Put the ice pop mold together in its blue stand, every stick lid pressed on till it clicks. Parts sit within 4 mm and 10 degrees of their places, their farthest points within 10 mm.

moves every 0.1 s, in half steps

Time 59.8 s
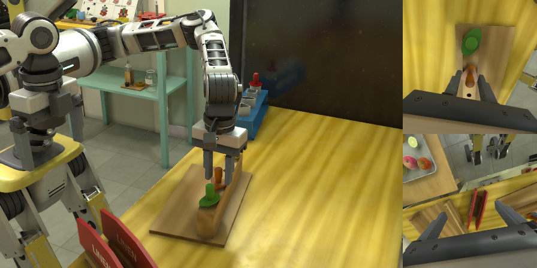C526 R435595432500600500550500586110e377565396 L511633467500600500412500548038e501565538

hold
hold
hold
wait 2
L500474500e496482501
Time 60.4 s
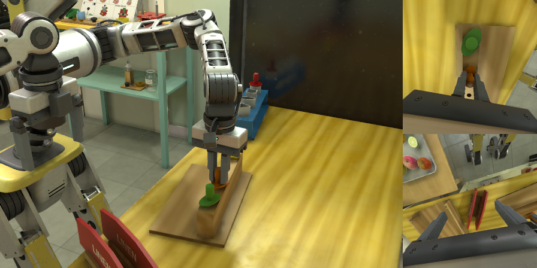C526 R435595432500600500550500586110e377565396 L511633467500600500412500548017e501565538

L500446500e492468503
L500416500e488456504
L501400504
L503402520
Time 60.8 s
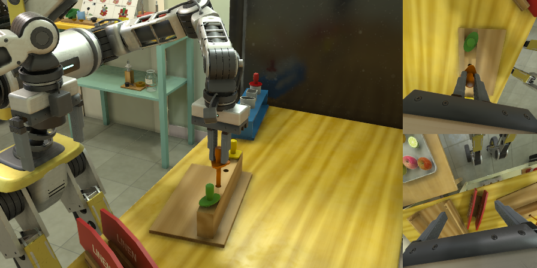C526 R435595432500600500550500586110e377565396 L511617468500600500412500548017e499557539

L508418541500502500500
L515448571500506500500
L520474592500508500500
L523490602500508502500e510492598
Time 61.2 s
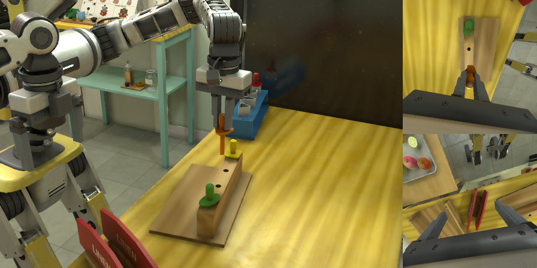C526 R435595432500600500550500586110e377565396 L514605481500600499414501551017e501551553

L523496602502510502500
L521498602502510500500
L522500604502510500500
L522498604500512500500
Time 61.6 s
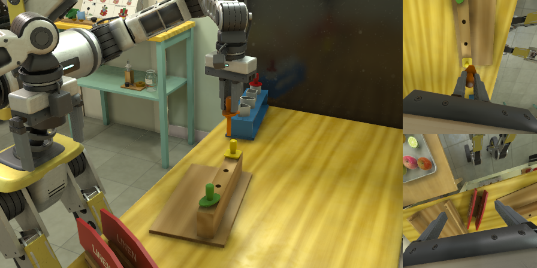C526 R435595432500600500550500586110e377565396 L519604503500600500418500557017e502552573

L522500604500512500500
L521500602500512500500e480516586
L523500602502512500500e476516580
L521498602502512500500e473522575
